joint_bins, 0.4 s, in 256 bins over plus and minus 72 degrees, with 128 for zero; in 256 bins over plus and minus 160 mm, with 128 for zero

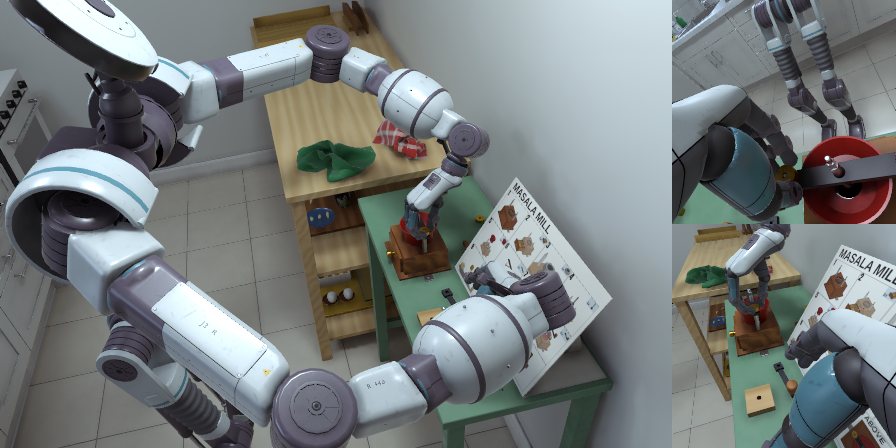R joints 79 37 -74 76 120 -74 -31, 676 -87 191, -54 19 -82, 34 94 0, 119, tips 21 -14 152, 30 130 154, 6 130 154. L joints 97 44 -104 85 123 -85 -113, 616 216 151, 0 -1 -100, 85 52 -1, 16, tips 25 -38 153, 34 -76 154, 8 -74 154. Torso joints 543. Base. Camera 516 -918 1111, -8 77 -63, 99 2 -11

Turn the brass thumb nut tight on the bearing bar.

128 128 128 127 128 128 128 255 128 128 128 128 128 128 128 128 128 131 128 128 129 130 126 129 41 129 135 130 129 124 129 128 125 129 129 128 128 128
